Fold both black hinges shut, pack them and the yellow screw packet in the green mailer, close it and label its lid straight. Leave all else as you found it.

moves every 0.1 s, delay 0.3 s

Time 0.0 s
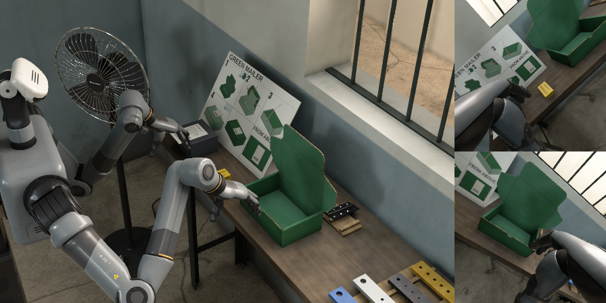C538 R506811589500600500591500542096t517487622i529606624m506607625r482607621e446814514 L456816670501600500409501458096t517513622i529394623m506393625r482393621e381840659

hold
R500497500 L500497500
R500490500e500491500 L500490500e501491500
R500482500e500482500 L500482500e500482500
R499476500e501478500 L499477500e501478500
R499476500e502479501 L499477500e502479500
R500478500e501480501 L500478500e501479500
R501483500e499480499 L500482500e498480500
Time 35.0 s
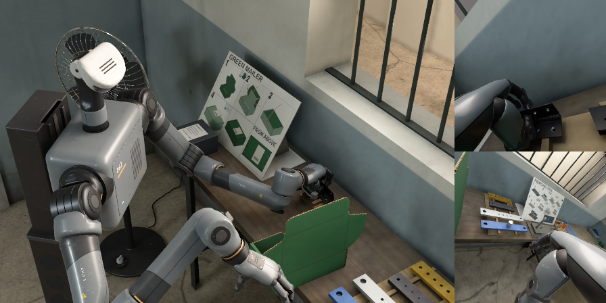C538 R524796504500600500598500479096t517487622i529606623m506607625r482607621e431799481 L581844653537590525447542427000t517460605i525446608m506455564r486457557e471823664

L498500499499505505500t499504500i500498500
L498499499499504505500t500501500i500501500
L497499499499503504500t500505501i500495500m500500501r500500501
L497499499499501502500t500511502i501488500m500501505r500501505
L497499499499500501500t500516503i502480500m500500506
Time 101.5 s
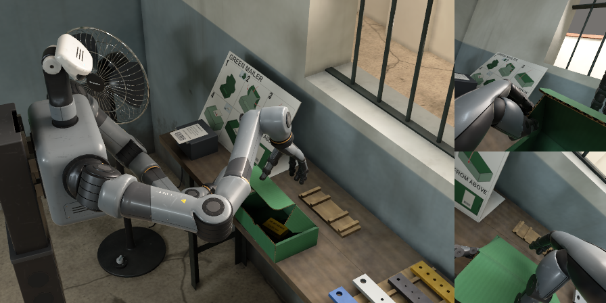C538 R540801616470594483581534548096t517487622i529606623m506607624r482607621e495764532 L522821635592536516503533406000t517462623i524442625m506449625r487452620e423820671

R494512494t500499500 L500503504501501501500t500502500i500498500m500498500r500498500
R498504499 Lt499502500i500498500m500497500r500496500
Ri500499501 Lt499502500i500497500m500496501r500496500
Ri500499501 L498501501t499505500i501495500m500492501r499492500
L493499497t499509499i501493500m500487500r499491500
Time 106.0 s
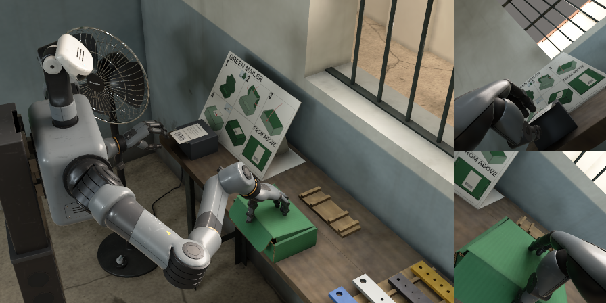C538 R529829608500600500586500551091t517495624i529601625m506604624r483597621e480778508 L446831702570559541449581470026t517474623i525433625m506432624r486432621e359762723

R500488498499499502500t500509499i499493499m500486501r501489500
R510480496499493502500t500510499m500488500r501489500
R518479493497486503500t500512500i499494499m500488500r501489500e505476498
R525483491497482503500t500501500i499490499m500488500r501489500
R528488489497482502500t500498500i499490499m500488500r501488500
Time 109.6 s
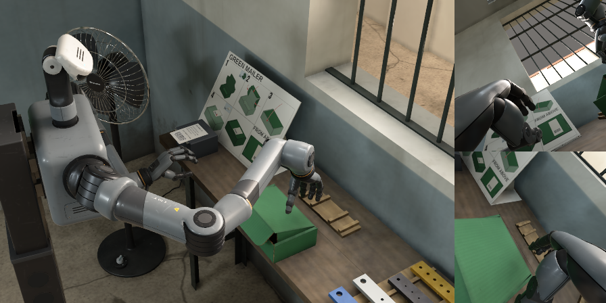C538 R553811601486597482554523581096t517487622i529604624m506607625r482607621e490763520 L474829660589534531471593479033t517478623i526429625m506428624r485428621e378807710

R493494506498506501500 L520501455503498498500e526523460
R493494506498507501500 L521501455503497499500e526519458
R493493506499507501500 L523502456503496500500
R494493506499506501500 L526503458503495500500
R494494506499506501500 L530506462504495501500
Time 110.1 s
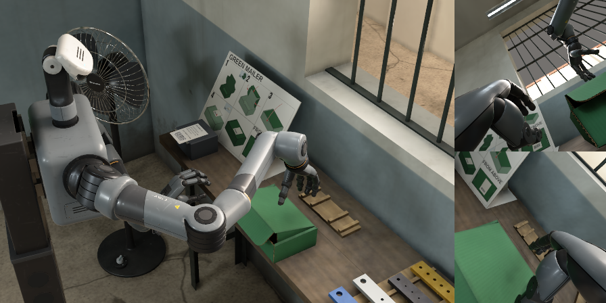C538 R549807604482597481563526573096t517487622i529604624m506607625r482607621e491762521 L485831635589527536478596483033t517478623i526429625m506428624r485428621e393823690

R493494507499506501500 L532508468504495502500
R493494507499506501500 L525501485502497501500
R493494507499506502500 L517492501
R492494508498506502500 L514489509
R492494508498507501500 L513487510
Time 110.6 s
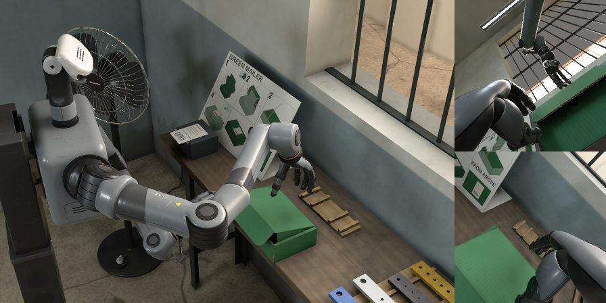C538 R545804607478596482571529564096t517487622i529604624m506607625r482607621e492760523 L500834614585524547479597488033t517478623i526429625m506428624r485428621e408828663

R493495507499507501500 L508480506
R493498506499506501500 L504472502
R492501506499506501500 L504468502
R493503506499506501500 L505469504
R496502504 L508471505
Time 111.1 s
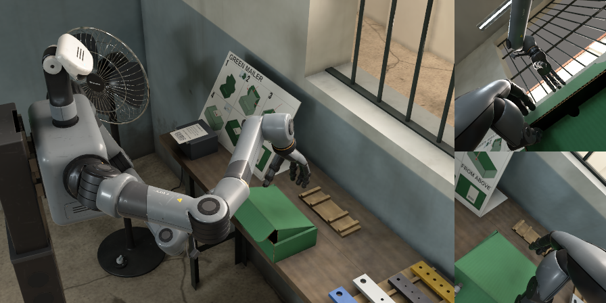C538 R541801611473595482578532554096t517487622i529604624m506607625r482607621e493759526 L508827616584524548479597488034t517478623i526429625m506428624r485428621e412827663

L510471506e511495505
L512472506e512494505
L511476506500500500500e509495503
L501493501499500502500
L489510494498500503500
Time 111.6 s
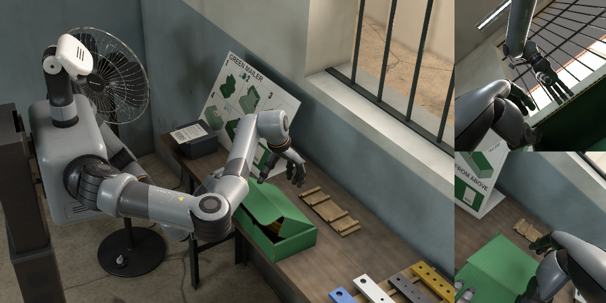C538 R538802614471594483581534547096t517487622i529604624m506607625r482607621e494760528 L512810618584524548479597488034t517478623i526429625m506428624r485428621e416825667

L478514487498500503500
L471511486498500504500
L469508499496500506500
L471505515495500508500
L472503523495499509500
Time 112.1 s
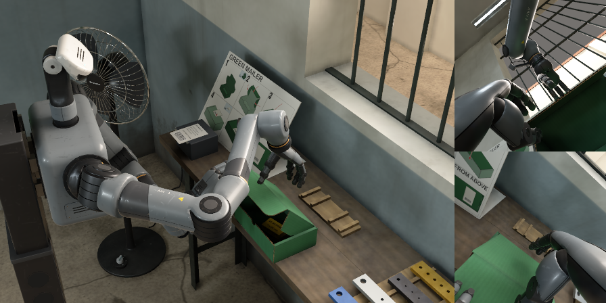C538 R538802614471594483581534548096t517487622i529604624m506607625r482607621e494760528 L510808617583528547475596486034t517479623i526429625m506428624r485428621e415825666

L471504524495499509500e473503519
L471504523495500509500
L474503520495500509500
L484502512
hold
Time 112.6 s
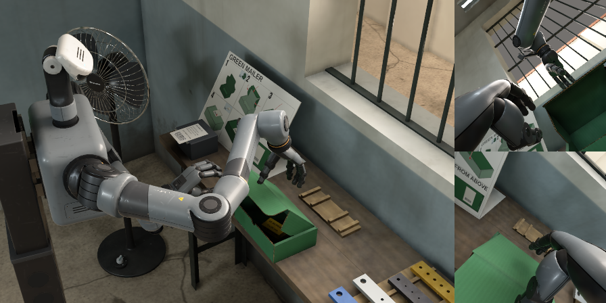C538 R538802614471594483581534548096t517487622i529604624m506607625r482607621e494760528 L493812623578545544461589478034t517479623i526429625m506428624r485428621e400829672

hold
hold
hold
hold
R498499500 L499499500
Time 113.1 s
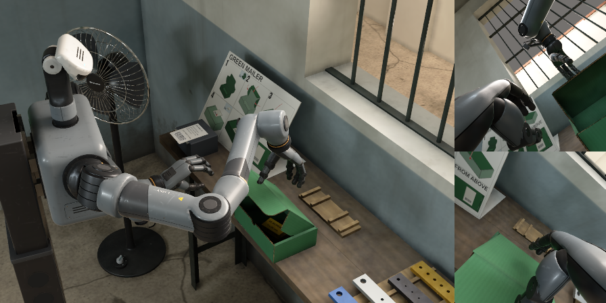C538 R538802614471594483581534548096t517487622i529604624m506607625r482607621e494760528 L486813629574553542454585474034t517479623i526429625m506428624r485428621e392829677

hold
hold
R500500500
hold
hold
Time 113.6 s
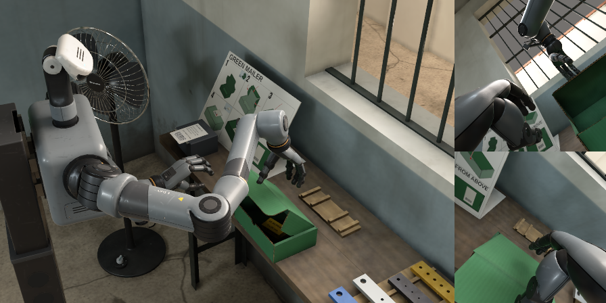C538 R538802613471594483581534548096t517487622i529604624m506607625r482607621e494760527 L486813629574553542454585474034t517479623i526429625m506428624r485428621e393829677

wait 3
R494509497498500502500t500505502i500499501m500499500r500499500
R488518494497500504500i500499500m500500499r500495500e499502497
R486521492497501505500i500497501m500495500e497503493
R487520492498501505500m500498500r500498500
R492515495500500501500t500502501i500498501m500499500r500499500
R497508499503500496500t500506501i500496501r500499500
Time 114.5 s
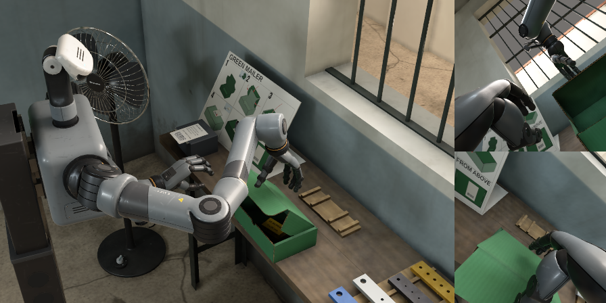C538 R535805612468593481580538547096t517490623i529603624m506606625r482605621e493760527 L486813629574553542454585474034t517479623i526429625m506428624r485428621e392829677

R498506499504500494500t500510502i500494501m500499500
R498505499503500493500t500519503i499490502m500496501r500499500
R499506499503500494500t500520503i499490502m500495501r500496500
R500506500503500494500t500509501i500495501m500498500
R500507500503500495500t500498499i500501499m500501499
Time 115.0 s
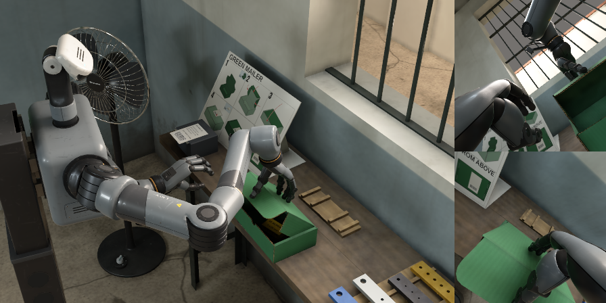C538 R532812610469594483581535547090t517495624i528600625m506604625r483601621e491763522 L486813629574553542454585474034t517479623i526429625m506428624r485428621e392829677

R501507500503500495500t500493499i501504499r500498500 L500500501500500501500
R502507501503500495500t501496499i500503499m500501500r500498500
R502507501503500496500 L500500500
R501508501502499496500t500502500
R502508501502500496500t500503500
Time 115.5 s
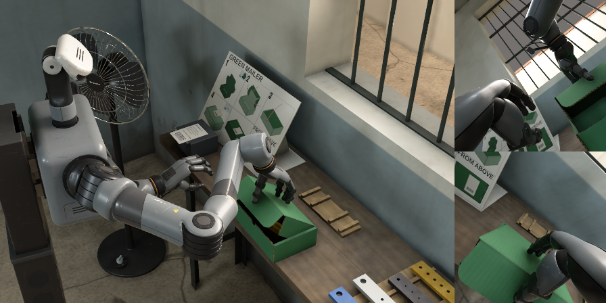C538 R532816610480597488584523548078t516503626i528594626m506602625r483598621e489764517 L485813629574553542454585474034t517479623i526429625m506428624r485428621e392829677

R503508501503500495500
R502508501503500495500
R501508501503500495500i500499500m500499500r500499500
R501507501503500495500t500503500
R501507500503500495500
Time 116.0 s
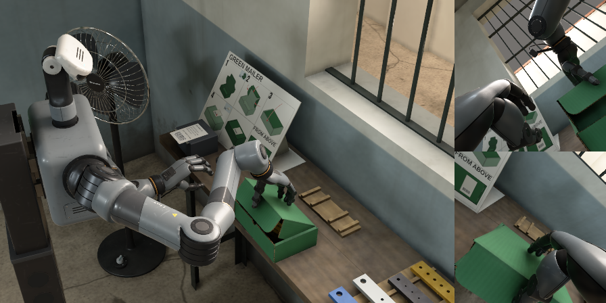C538 R533819611488599493586514550083t517499624i528595626m506602625r483596621e487767515 L485813629574553542454585474034t517479623i526429625m506428624r485428621e392829677

R501506500503500495500m500499500r500499500
R501506500502500496500t500505501i500499500
R500506500502500496500m500499500r500499500
R499507499503500495500m500499500r500499500
R499507499503500495500
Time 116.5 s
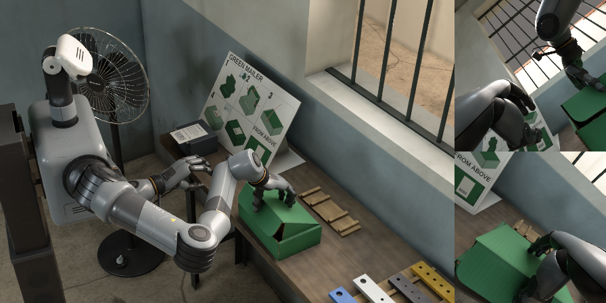C538 R534823611497600499587503550082t517500624i528595626m506601625r483595621e485770512 L485813629574553542454585474034t517479623i526429625m506428624r485428621e392829677

R499505499
hold
hold
R499497500e500495498 L510508494502500496500
R497491498t500502500i500500499r500501500e500492498 L519516486504500492500
